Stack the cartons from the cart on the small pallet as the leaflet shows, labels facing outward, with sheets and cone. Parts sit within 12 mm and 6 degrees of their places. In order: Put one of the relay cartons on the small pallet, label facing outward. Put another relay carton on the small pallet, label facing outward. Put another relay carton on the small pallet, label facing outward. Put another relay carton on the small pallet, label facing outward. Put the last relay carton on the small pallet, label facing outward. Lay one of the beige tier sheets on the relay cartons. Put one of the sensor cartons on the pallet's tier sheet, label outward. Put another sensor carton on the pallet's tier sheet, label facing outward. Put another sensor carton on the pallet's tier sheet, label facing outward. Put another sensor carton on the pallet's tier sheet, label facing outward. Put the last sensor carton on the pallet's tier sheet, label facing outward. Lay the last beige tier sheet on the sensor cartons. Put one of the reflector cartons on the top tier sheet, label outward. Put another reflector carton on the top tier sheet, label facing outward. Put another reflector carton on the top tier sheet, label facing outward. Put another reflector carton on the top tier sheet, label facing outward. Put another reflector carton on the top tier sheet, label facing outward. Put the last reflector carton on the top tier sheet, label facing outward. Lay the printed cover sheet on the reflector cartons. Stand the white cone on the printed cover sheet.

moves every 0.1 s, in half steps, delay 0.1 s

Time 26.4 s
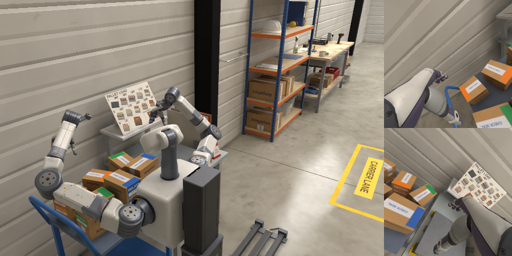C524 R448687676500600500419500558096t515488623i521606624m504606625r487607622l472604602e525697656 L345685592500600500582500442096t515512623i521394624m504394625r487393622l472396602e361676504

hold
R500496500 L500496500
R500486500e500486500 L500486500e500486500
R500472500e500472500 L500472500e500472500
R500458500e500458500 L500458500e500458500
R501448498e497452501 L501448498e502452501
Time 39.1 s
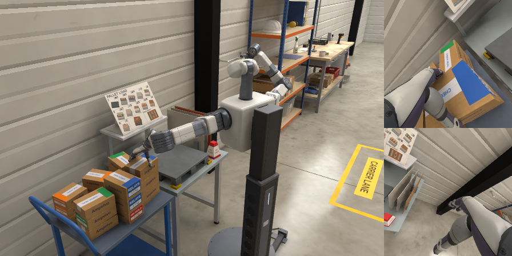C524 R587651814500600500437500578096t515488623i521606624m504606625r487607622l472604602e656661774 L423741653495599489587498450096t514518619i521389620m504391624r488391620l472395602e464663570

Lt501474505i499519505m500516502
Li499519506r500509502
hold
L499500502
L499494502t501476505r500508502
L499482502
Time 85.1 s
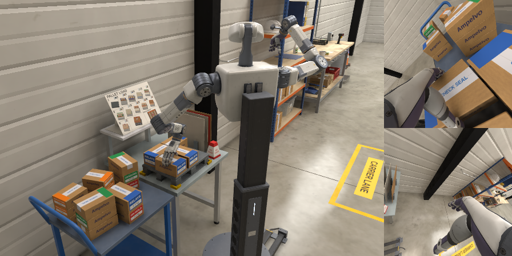C524 R639603786500600500472500596096t515488623i521606624m504606625r487607622l472604602e688612722 L462765701505600497558499582096t517520619i522384618m504387622r488387618l472393600e455678655

Lt500501499i500501501m500497498r500497499l500496497
L501498498501500498500t500501500i500502502m500498498r500498499l500496497
L498494499508500495500m500499499
L497490498513500490500l500498499
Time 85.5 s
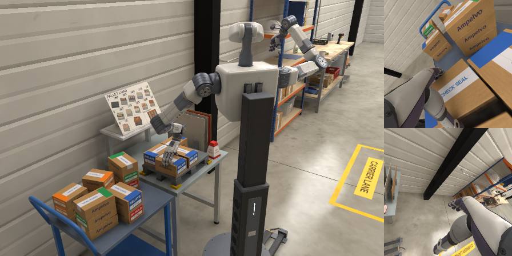C524 R639603785500600500472500596096t515488623i521606624m504606625r487607622l472604602e688612722 L463765701506600498558498582096t516522617i522384618m504383620r488384616l472389597e454678654

L495486497518498485500t499499500m500501500
L498486496521498485500
L503488502516500489500
L510492513509500494500
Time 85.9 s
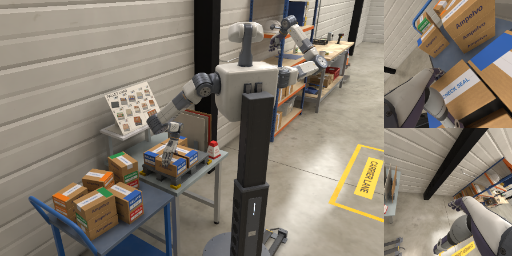C524 R639602786500600500472500596096t515488623i521606624m504606625r487607622l472604602e688612722 L462762701514599509556485581096t515522618i522385619m504384620r488383616l472387596e450674647

L516496524504500498500
L518500528
L514500520i499503501
L507500511i499503502m500502501
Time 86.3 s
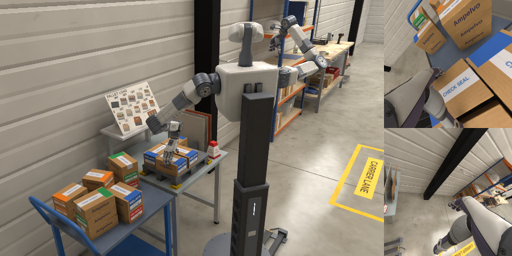C524 R639602785500600500472500596096t515488623i521606624m504606625r487607622l472604602e688612722 L464761704517598513556479580096t515521617i522383617m504383619r488383616l472387596e450675648

hold
Li499504502
Li499505502m500503501
L502490501t500502499i500504501m500501500r500499499l500499499
